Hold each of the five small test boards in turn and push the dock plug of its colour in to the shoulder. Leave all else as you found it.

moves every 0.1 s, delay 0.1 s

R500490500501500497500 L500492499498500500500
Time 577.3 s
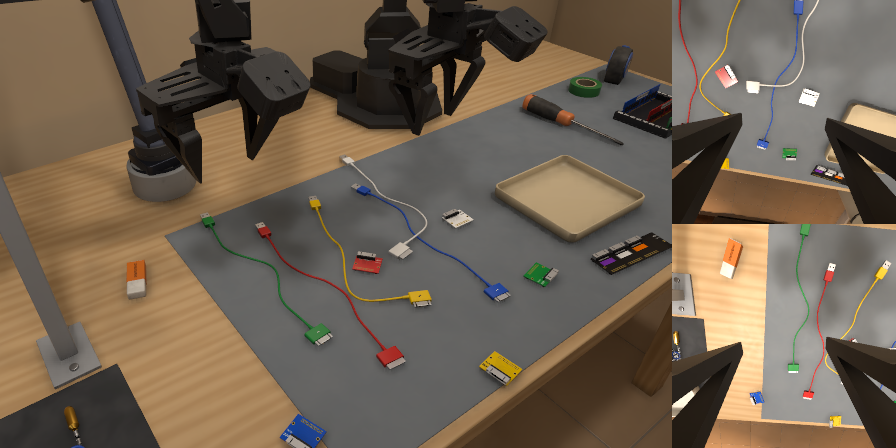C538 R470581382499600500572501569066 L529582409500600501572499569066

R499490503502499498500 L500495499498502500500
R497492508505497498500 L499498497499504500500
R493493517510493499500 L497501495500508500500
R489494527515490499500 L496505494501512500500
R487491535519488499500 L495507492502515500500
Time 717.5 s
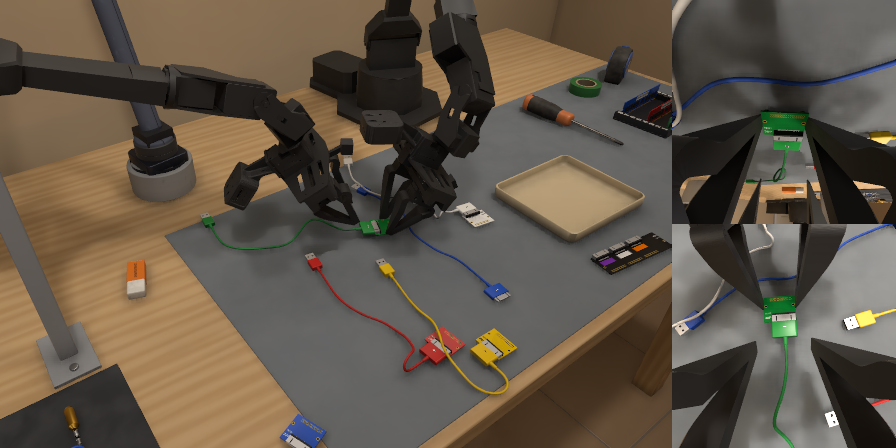C538 R504616410553584510520498402043 L516622410448585489515497401037

hold
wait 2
R498465500502501495505 L503479492496498500500
R492463497503502496500 L504467486495496500500
R482462492503505497500 L501463472495492502500
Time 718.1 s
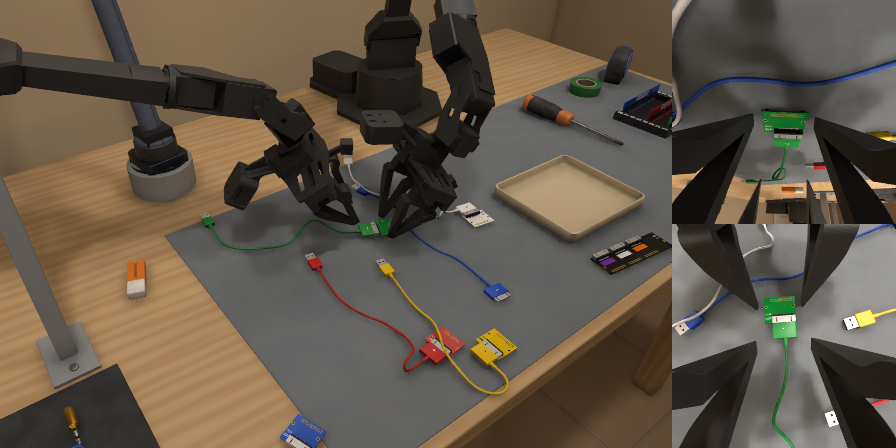C538 R504616410553584509520498402045 L516622410448585489516497401048

R474461489504507497500 L495462457495487503500
R468464486504509498500 L490465445494483505500
R464467484504509498500 L484471439494480505500
R462470483504509498500 L482480436494480505500
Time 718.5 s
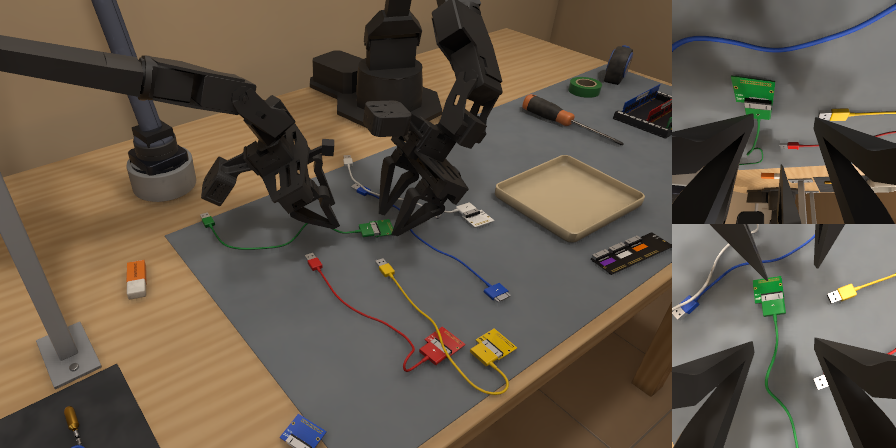C538 R496614406551586506513500401048 L515614401448583482528496404048

R461473483504510499500 L481485435494479505500
R460475483504510499500 L479487434494479506500
R460477483503510499500 L479488435494479506500
R460478482503510499500 L479490435494479505500
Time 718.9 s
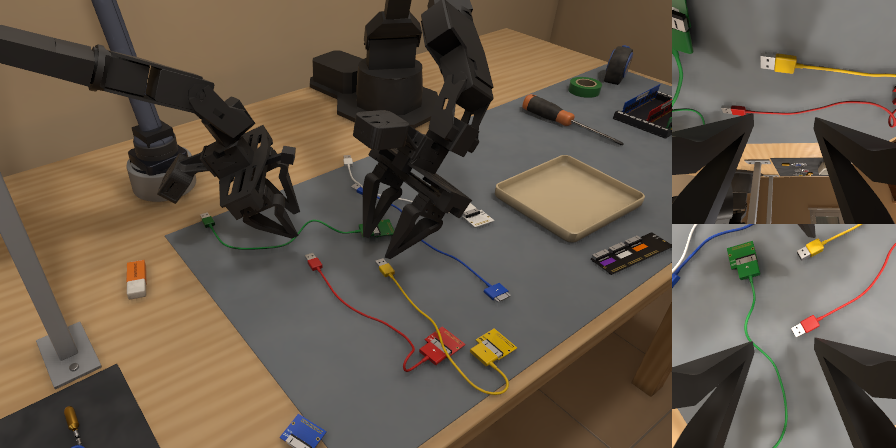C538 R483613400548588502501502400048 L510611383449580467549495413048

R461480482503510498500 L479491436494480505500
R461481482503510498500 L479493436494480504500
R461483482503509498500 L478494435493480504500
R461485481502509499500 L477496435493480504500
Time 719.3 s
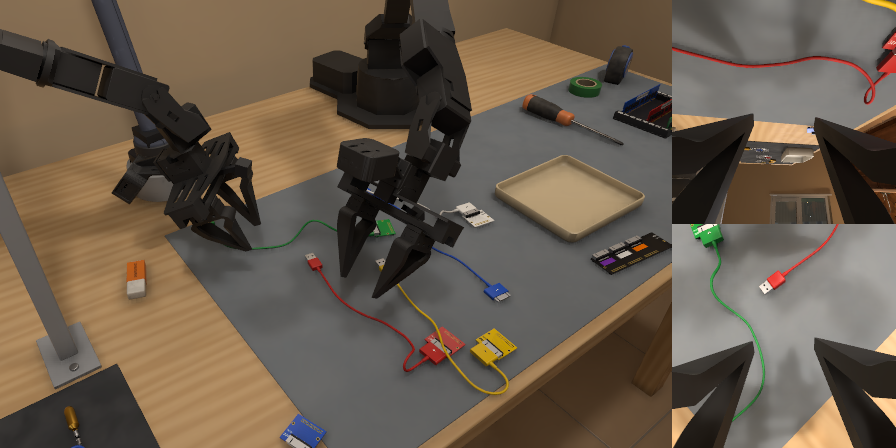C538 R470613393545589498489503401048 L504610364454576453568496427048

R460487480502510499500 L476497436493481504500
R460488479502510499500 L476499439494482504500
R460489480502510499500 L476501443494483504500
R464490482502509499500 L478502450494485503500
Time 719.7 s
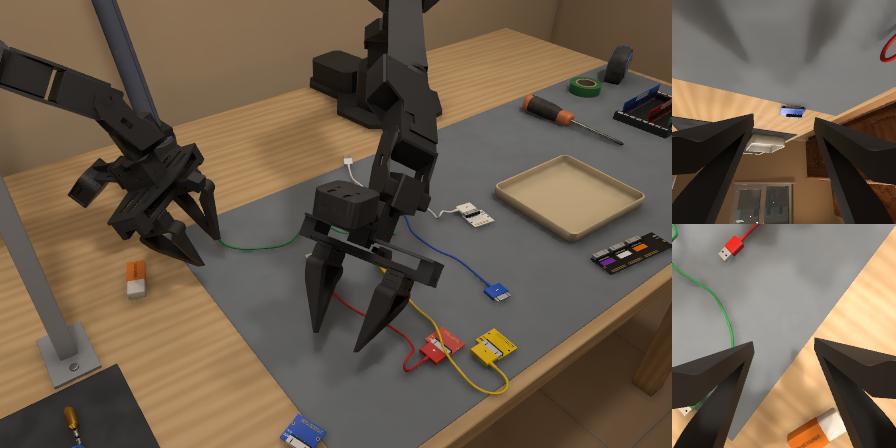C538 R458613387542591493478503403048 L498612345463572441583497444048

R469491485502507498500 L480503459495488503500
R477492488502505498500 L485502469496492502500
R484493492 L490500479497495501500
R492492496502502497500 L494497488
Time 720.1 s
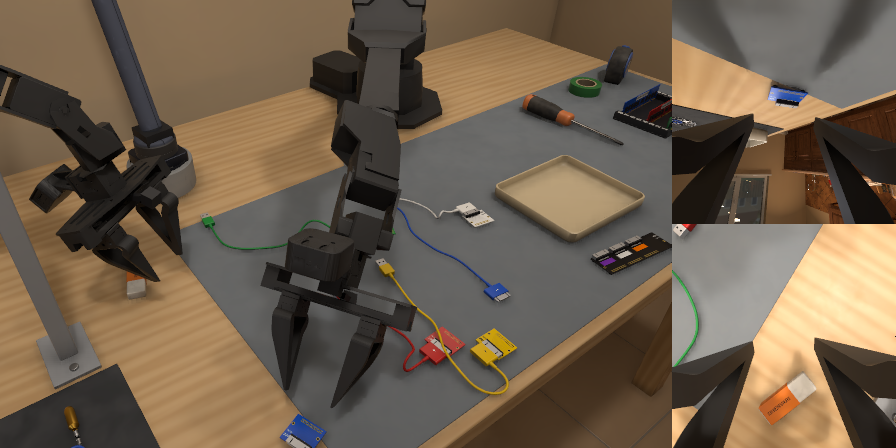C538 R447614381539591490469503405048 L492615332470569434591499458048

hold
L497489495497500500500
hold
L497488496
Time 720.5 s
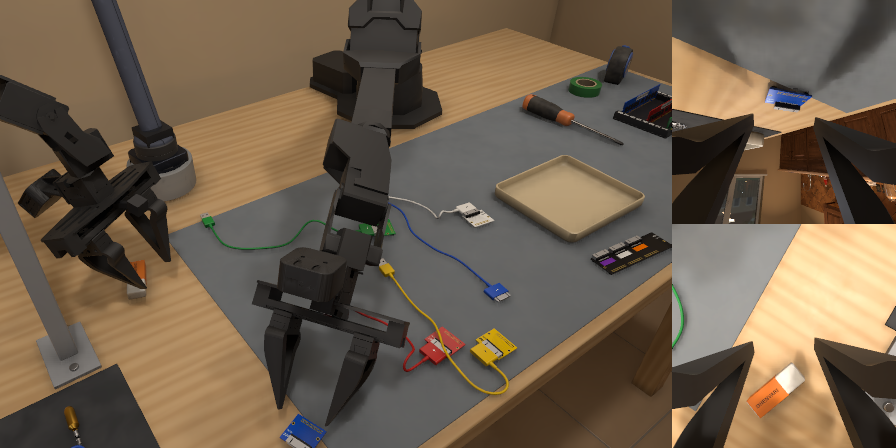C538 R444615380539592489467503406048 L491618330471569433591499459048

L498490496499501499500
L498493496501502498500
L498497497503502497500
L498501498
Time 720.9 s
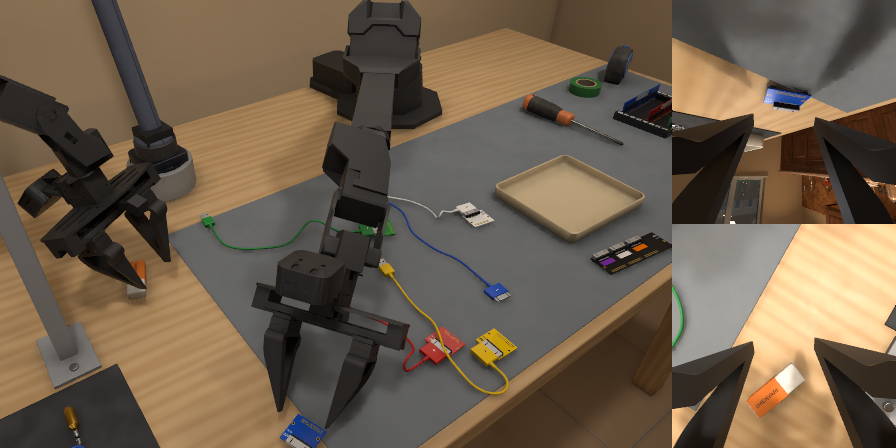C538 R444615379539592489467503406048 L491618329472570435591498458048

L498504499501501498500
L498504499
L497501499
L496497498
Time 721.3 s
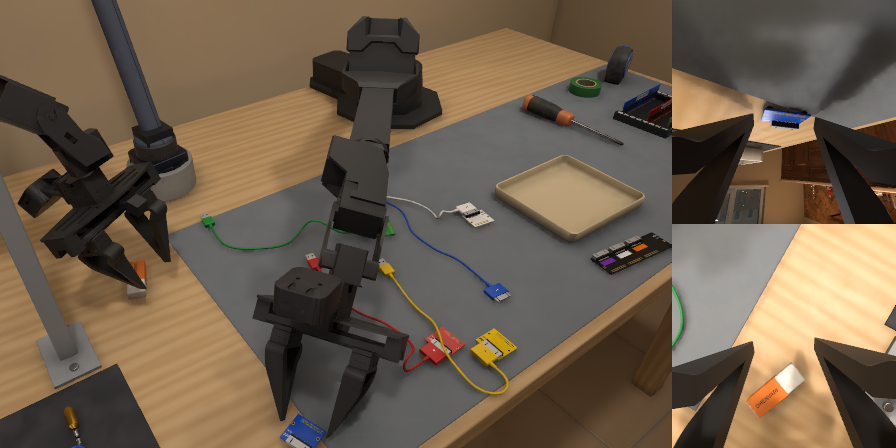C538 R444615379539592489467503406048 L491623330473573437591497458048

hold
hold
hold
L497494498499501500460
L497494498499501500460
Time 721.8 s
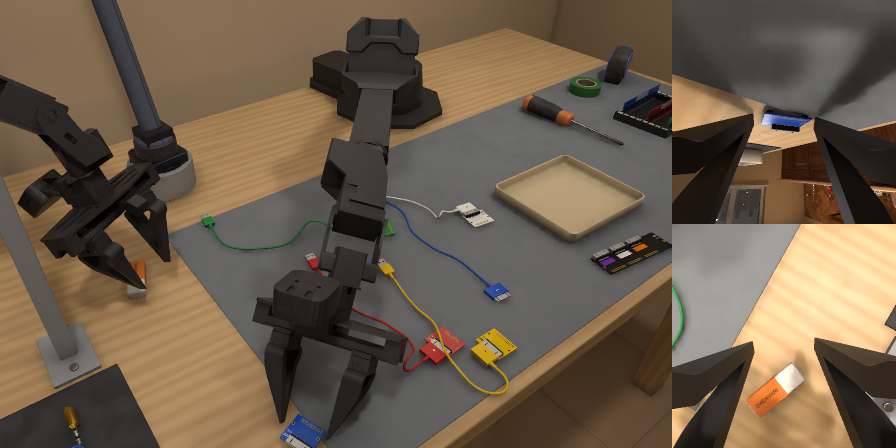C538 R444615379539592489467503406048 L491623330473573437591497458048

L496494499499501501460
L494494500499501501464
hold
hold
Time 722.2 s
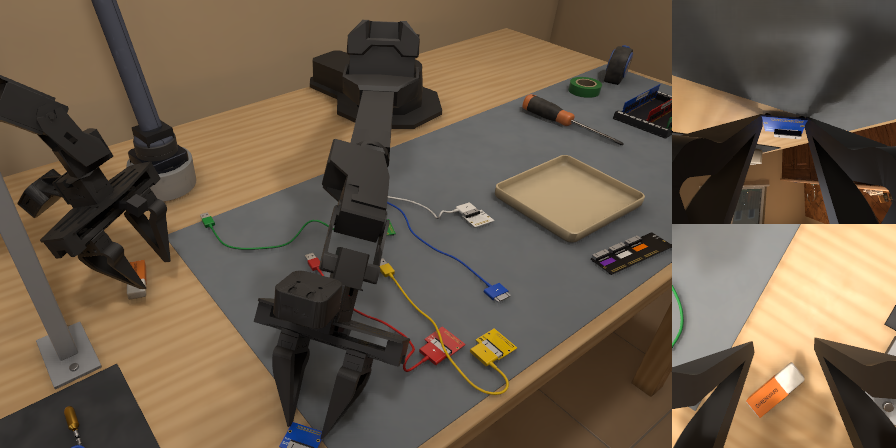C538 R444615379539592489467503406048 L492623329473573437590497457034

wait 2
L495469498497500501500
L495446498495499501500
L493426504497494501500
L492409511499490501500
L490407518501486500500
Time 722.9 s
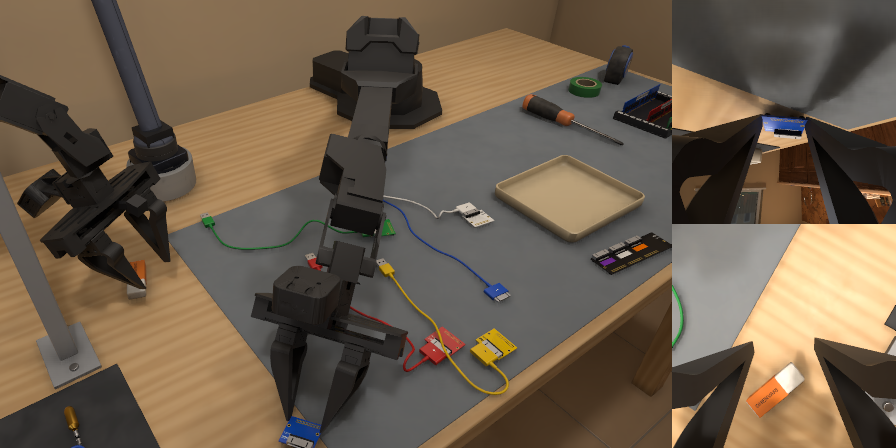C538 R444615379539592489467503406048 L491620331475575438592498461034

L489418525502484500500
L488436530503482499500
L488448533502481499500
L488454535501480499500
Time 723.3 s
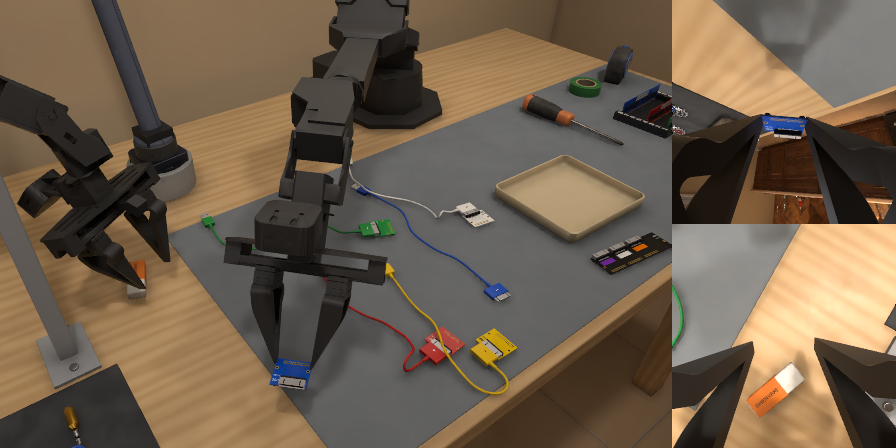C538 R444615379539592489467503406048 L489607338487580442598500479034

L490457537498481499500
L491461539496481499500
L491465540494482499500
L491470542492483499500
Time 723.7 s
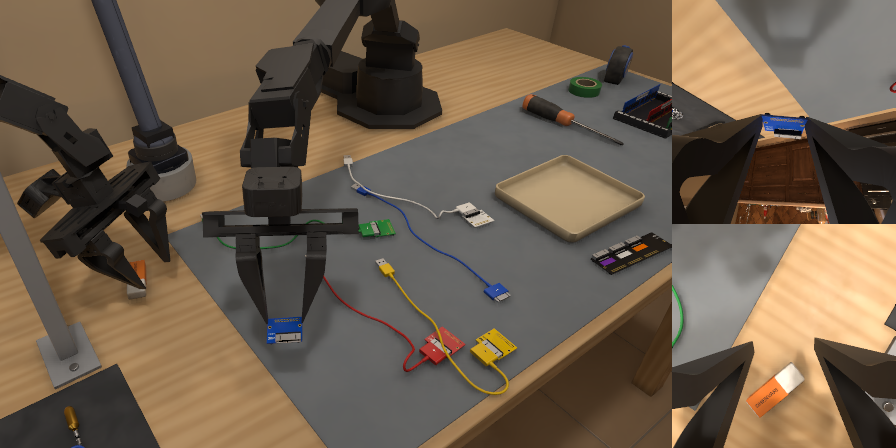C538 R444615379539592489467503406048 L486606350502583445600499502034

L490475543491485499500
L491480542490487500500
L491486539489489501500
L492493533489491502500
